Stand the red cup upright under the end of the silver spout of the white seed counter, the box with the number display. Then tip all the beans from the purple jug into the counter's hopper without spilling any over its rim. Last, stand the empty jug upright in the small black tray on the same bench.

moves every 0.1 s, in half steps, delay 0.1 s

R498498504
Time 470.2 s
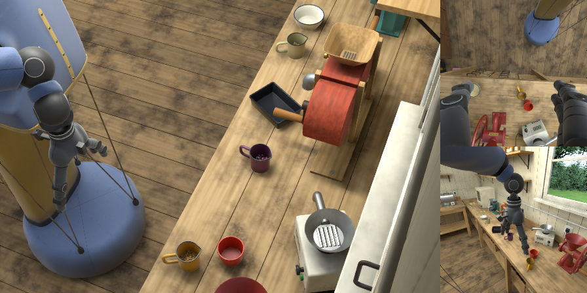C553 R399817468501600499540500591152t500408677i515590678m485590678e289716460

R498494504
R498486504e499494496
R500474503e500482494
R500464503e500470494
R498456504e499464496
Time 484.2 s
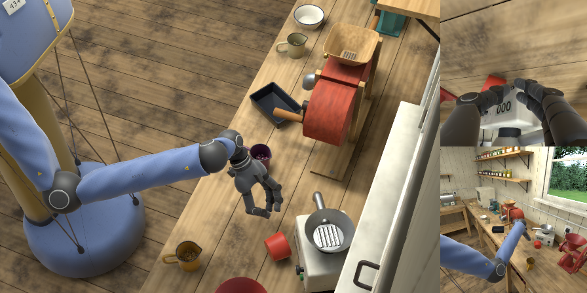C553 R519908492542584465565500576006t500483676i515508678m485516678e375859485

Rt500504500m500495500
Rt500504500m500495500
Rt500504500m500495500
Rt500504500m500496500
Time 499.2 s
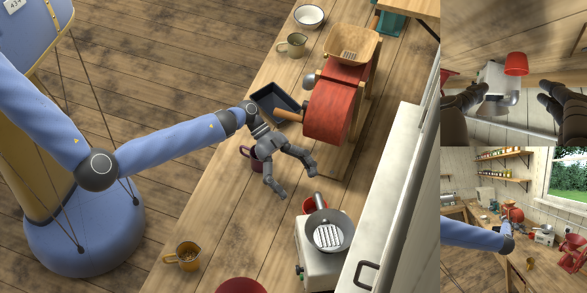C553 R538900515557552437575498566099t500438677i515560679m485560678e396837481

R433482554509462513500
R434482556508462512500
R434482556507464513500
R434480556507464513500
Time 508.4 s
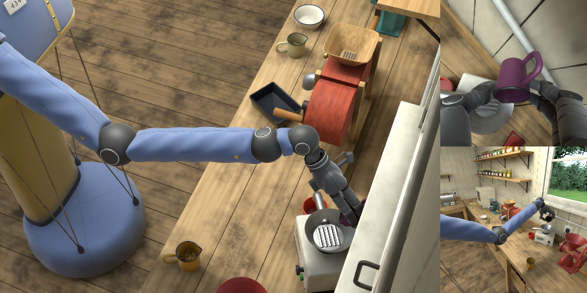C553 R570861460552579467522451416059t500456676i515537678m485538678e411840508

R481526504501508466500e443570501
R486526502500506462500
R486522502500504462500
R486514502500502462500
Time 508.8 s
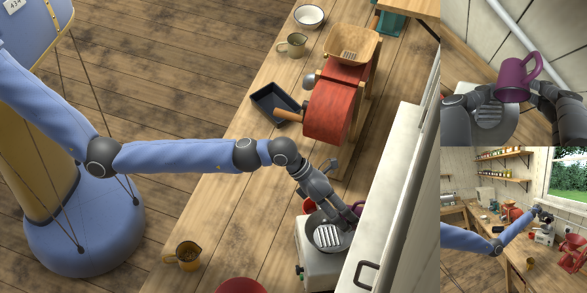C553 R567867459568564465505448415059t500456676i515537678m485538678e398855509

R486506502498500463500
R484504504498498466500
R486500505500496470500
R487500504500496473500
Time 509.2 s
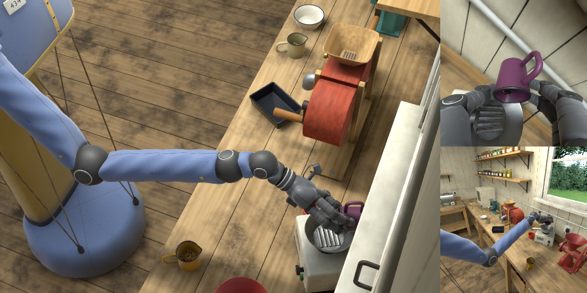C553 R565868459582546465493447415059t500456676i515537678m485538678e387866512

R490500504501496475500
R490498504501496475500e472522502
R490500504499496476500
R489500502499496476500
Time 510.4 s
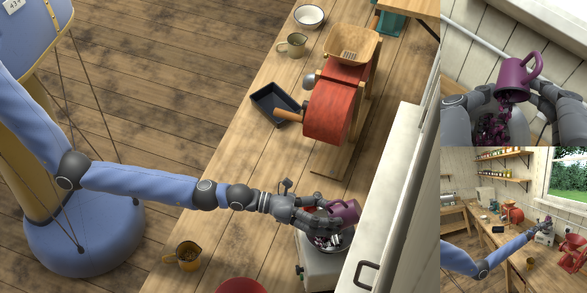C553 R560868460597504475479456413059t500456676i515537678m485538678e372877515

hold
R497496503
R498494504
hold
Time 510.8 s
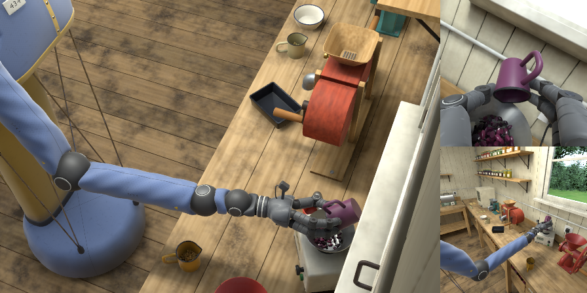C553 R559868460597499477479457412059t500456676i515537678m485538678e371878515

hold
hold
R500494503
hold
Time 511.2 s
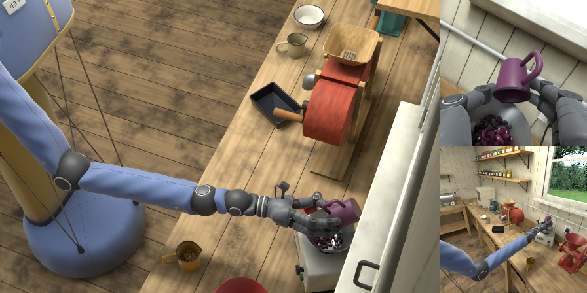C553 R559868460597499477479457412059t500456676i515537678m485538678e371878515

hold
hold
R492486512496498501500
R484478526491496505500
R471476549481492512500
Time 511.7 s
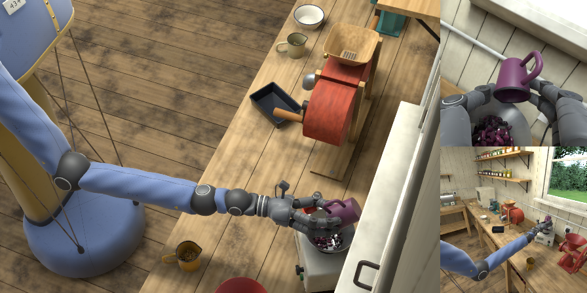C553 R559867461598499478480455413059t500456676i515537678m485538678e370878514

R461480569471486519500
R452484586462482524500
R447488593458480525500e448500444
R447494601457476527500e454494439
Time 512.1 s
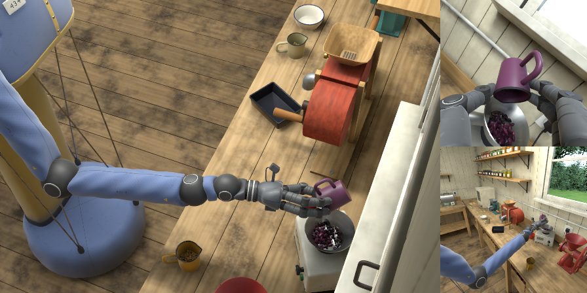C553 R551864476598511486496436424059t500456676i515537678m485538678e358881507

R448494603457474527500e464488441
R450496604457474527500e475484444
R451496606455474525500
R454496606457472524500
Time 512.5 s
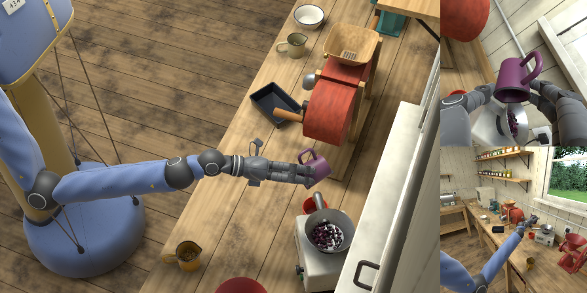C553 R540864497596527497522417449059t500456676i515537678m485538678e351879496

R454498606457470524500
R457498606457470521500
R461498608455470520500
R465498612455468520500
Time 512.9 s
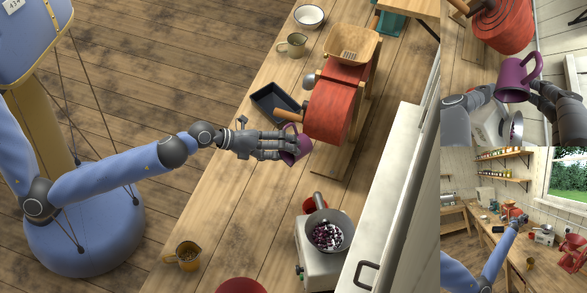C553 R531864519590543504543411483059t500456676i515537678m485538678e353874489

R469494611457468518500e554464485
R475496614457468518500e567462495
R482496613457468518500
R492496614456468517500
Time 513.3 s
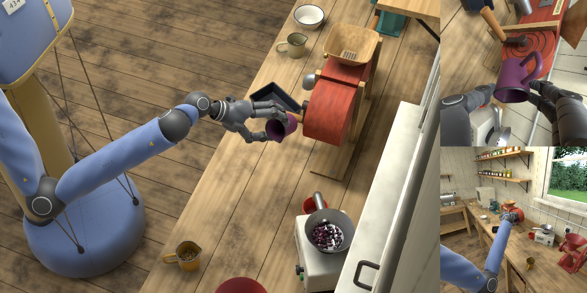C553 R525865542582556507554418521059t500456676i515537678m485538678e365867488

R502496616457466515500
R512500615457468515500
R520504615457468515500
R527514611456468514500
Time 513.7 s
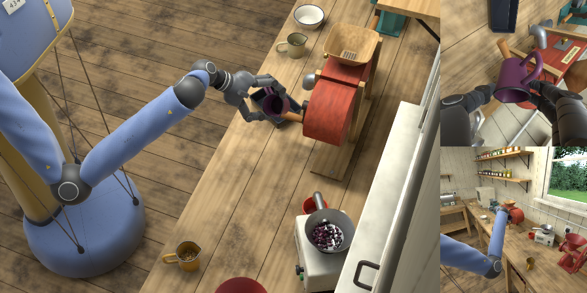C553 R526865566574567506553437557059t500456676i515537678m485538678e386860499

R529526607456468514500e602448571
R523540601456470514500e591448565
R518550598454470513500
R511562591454470510500
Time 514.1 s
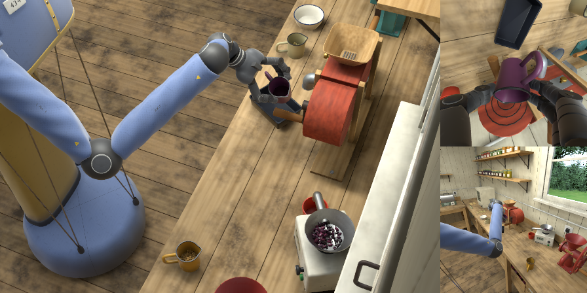C553 R532873588566575498541466584059t500456676i515537678m485538678e406849513

R508570582456472508500
R505576567462476506500
R501574551472482505500
R496560528486490502500
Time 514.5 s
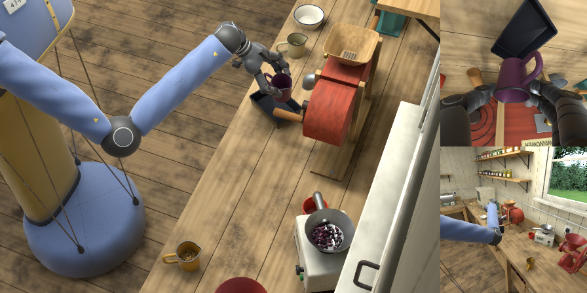C553 R534887602563577488526493596059t500456676i515537678m485538678e414842520

R497540514496496501500
R497520503
R497504503
hold
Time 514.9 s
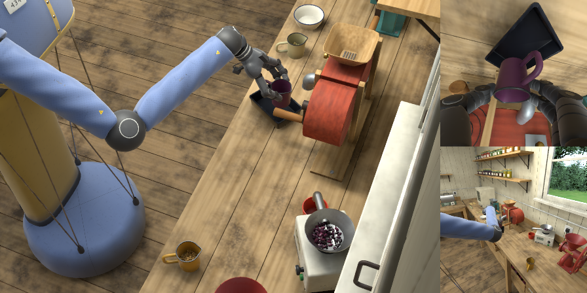C553 R534897606563576485522501597059t500456676i515537678m485538678e417840522

hold
R498508504
R498524507e507488496
R497542506
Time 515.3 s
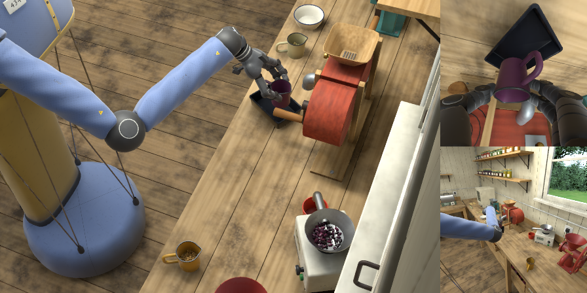C553 R534899606563577486522500597059t500456676i515537678m485538678e417839521

R497550503
R497550503
R499544501
R497532503
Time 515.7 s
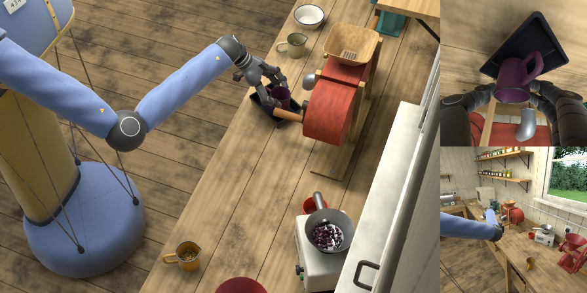C553 R534909607563577485523500597059t500456676i515537678m485538678e417838521

R497518503
R497508503
hold
hold
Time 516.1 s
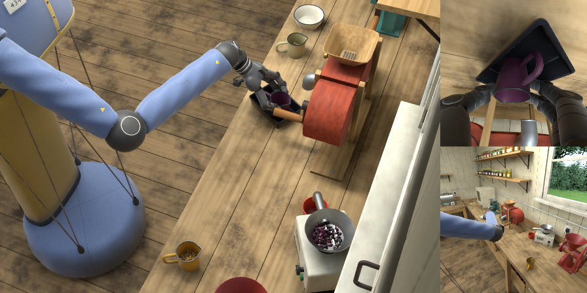C553 R534913607563576486522500597059t500456676i515537678m485538678e417838520

R499498501
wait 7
Rt500517497i500487497m500487498
Rt500505499i500496499m500496499
Rt500499500i500501500m500501500
Rt500498500i500502500m500502500
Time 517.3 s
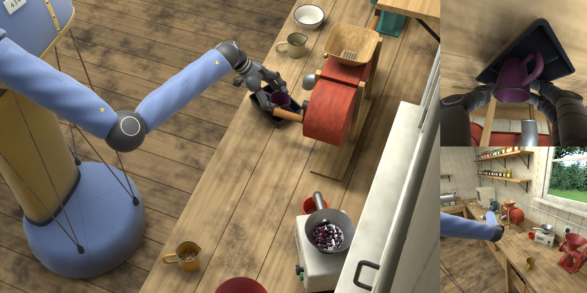C553 R534913607563577486522500597062t500454676i515538678m485540678e417838520

Rt500497500i500503500m500503500
Rt500496500i500505500m500505500
Rt500496500i500508500m500506500
Rt500498500
Rt500502500i500504500
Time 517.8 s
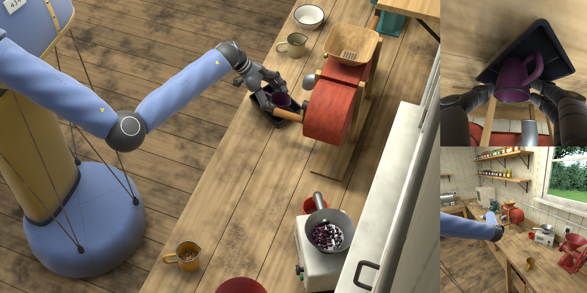C553 R534913607563577486522500597072t500450676i515544678m485545678e417838520

hold
Rt500502500
hold
hold
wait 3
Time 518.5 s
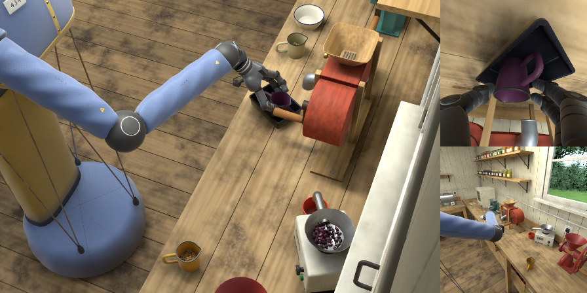C553 R534913607563577486522500597072t500452676i515546678m485546678e417838520

R499498501
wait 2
Rt500499500i500501500m500501500
R498486504t500491500i500509500m500510500
R498468504t500484500i500517500m500517500
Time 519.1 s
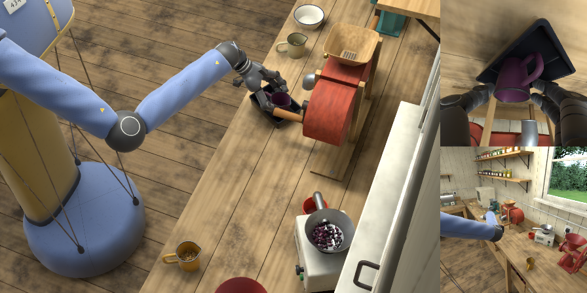C553 R534913606563577486522500597073t500451676i515547678m485547678e417838520

R493442504i500515500
R486426505
R473416509
R458416514
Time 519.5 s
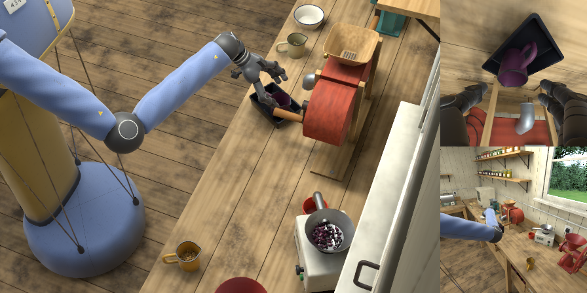C553 R532900607563577486522499598104t500436677i515562678m485562678e416840520

R451422515
R453430514
R464446511
R476464509e467552558
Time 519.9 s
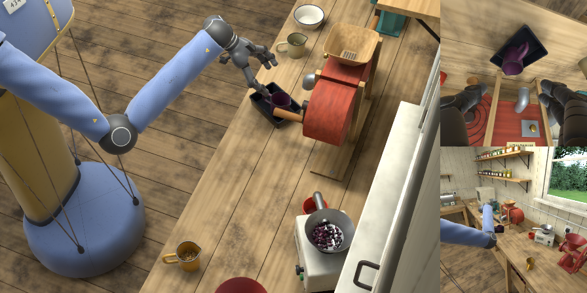C553 R522884610563577487521499598105t500436676i515563678m485563678e407855532

R488482505e479532533
R494494503
hold
hold
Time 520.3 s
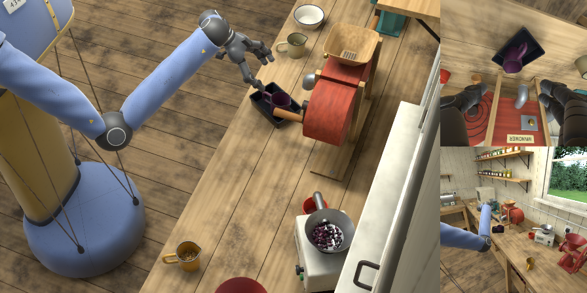C553 R521882610562577486522500598105t500436676i515563678m485563678e403860538

hold
hold
hold
hold
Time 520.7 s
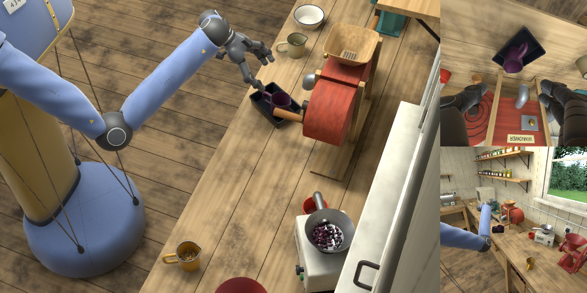C553 R521882610563577486522500597105t500436676i515563678m485563678e403860538

hold
hold
hold
hold
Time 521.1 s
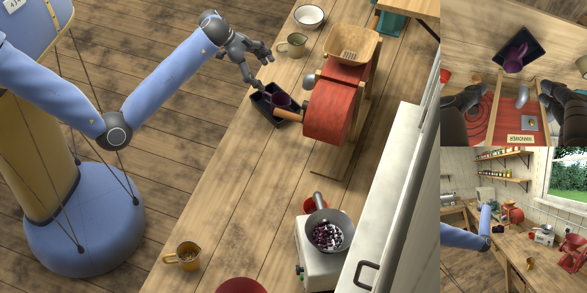C553 R521882610563577486522500597105t500436676i515563678m485563678e403860538

done
